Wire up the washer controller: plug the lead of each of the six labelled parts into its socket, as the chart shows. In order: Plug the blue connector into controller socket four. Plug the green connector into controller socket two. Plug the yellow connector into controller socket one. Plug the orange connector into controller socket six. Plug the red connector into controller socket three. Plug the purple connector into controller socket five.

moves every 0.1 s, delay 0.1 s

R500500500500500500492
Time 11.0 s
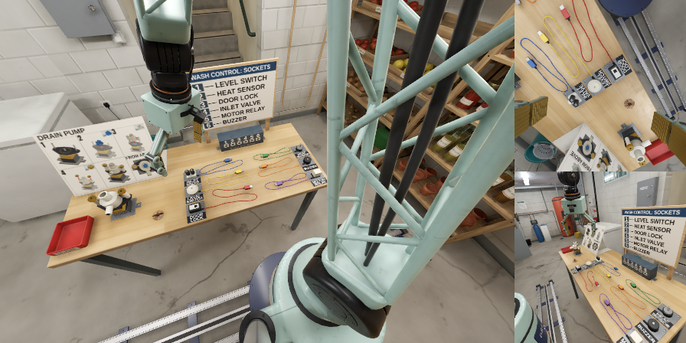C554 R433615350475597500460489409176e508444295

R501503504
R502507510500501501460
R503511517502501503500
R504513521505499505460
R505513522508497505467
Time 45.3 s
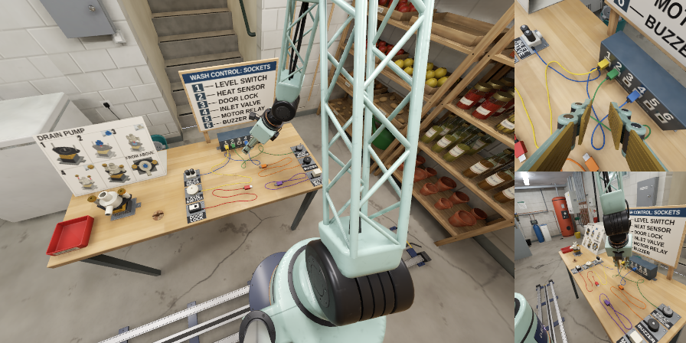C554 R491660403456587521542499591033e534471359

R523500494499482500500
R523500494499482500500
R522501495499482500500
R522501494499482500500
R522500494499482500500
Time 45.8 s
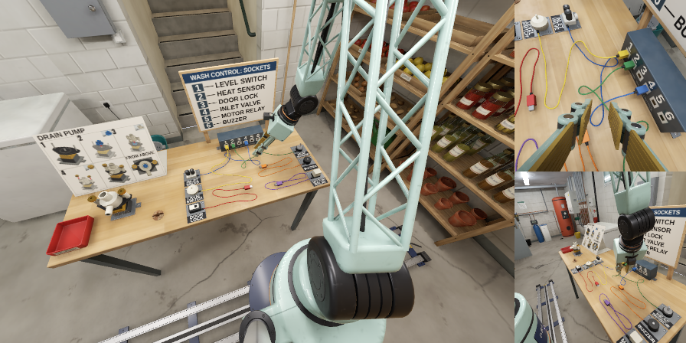C554 R504659399451587505510500600033e546473362

R522500494500482499500
R522502494500482499500
R523509494499483499500
R523516495499484499500
R515519497499490499500
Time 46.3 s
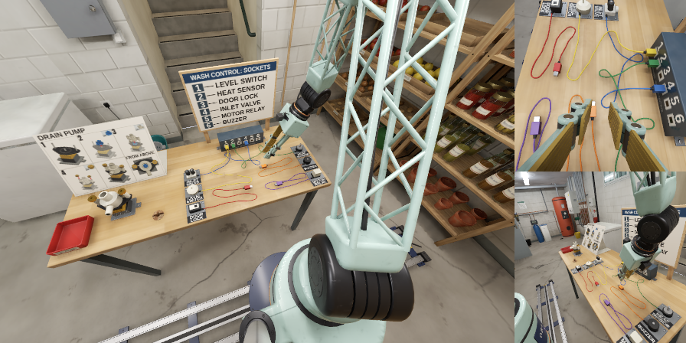C554 R516662396452587489477499597033e554478367

R506516498
R501510499500499499500
R500504500
hold
hold
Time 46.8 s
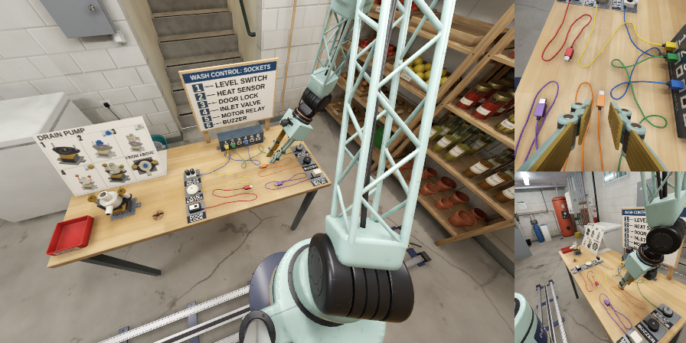C554 R519667395453587486471500596033e555481371

R495509498
R490518497
R487523497
R489520496
R492514497
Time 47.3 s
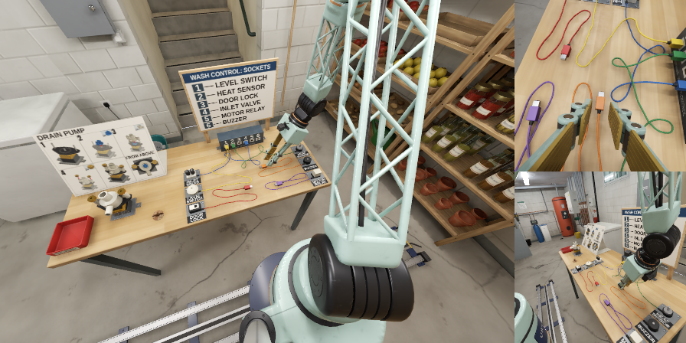C554 R515675394453587485470500596033e552488378

R495508499
R498503499
hold
hold
R500501500500500500467
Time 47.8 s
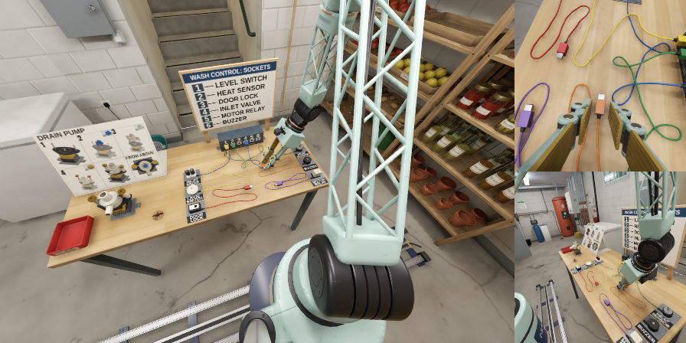C554 R513678394453587486471500596033e551489379

hold
hold
hold
hold
hold
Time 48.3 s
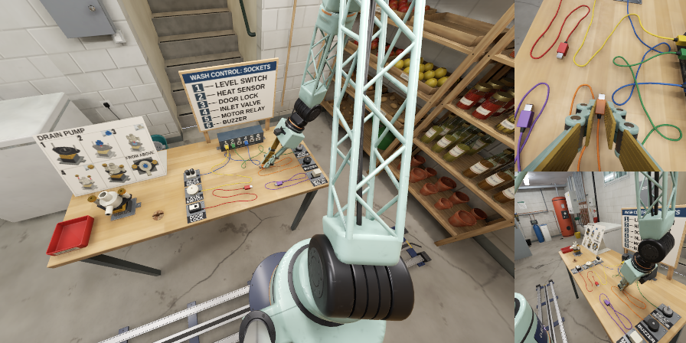C554 R513678394453587486471500596017e551489379

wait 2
R500492500
R500484500500502500500
R500480500500508499500
R499481502500514500500
R499483503500517501500
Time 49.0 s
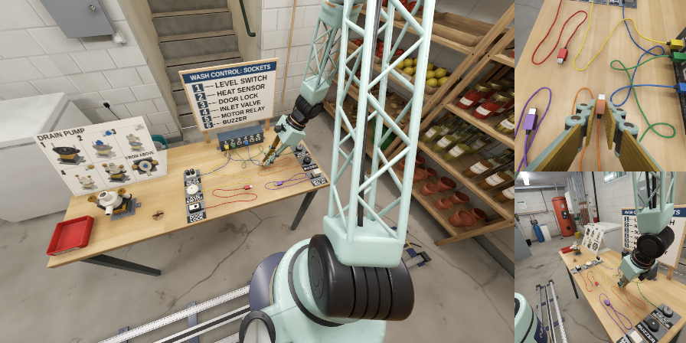C554 R513672394453588490479500598017e551482372

R499485504500519501500
R499488506500519500500
R499489508500519500500
R497491510500519501500
R497493512501519500500
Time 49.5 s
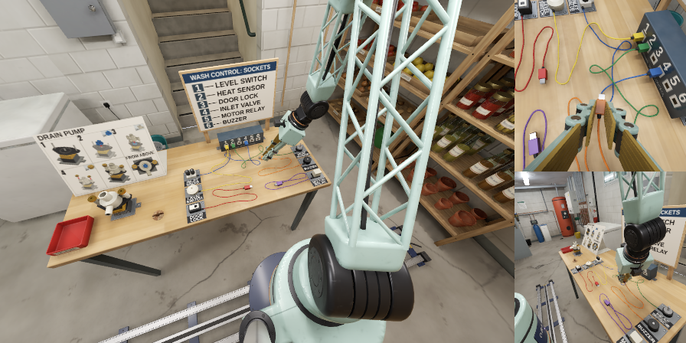C554 R513664397452588506514501599017e551475365

R497496513501519500500
R497497513500519500500
R497498513500519500500
R497499514501519500500
R497499514501519500500
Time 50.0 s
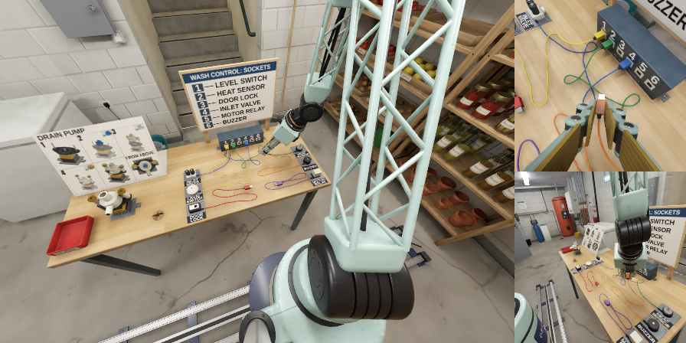C554 R511663404457588522548501588017e546473362

R497499514501519499500
R497498514501519499500
R496499514501520499500
R496500514501520499500
R497500513501519499500
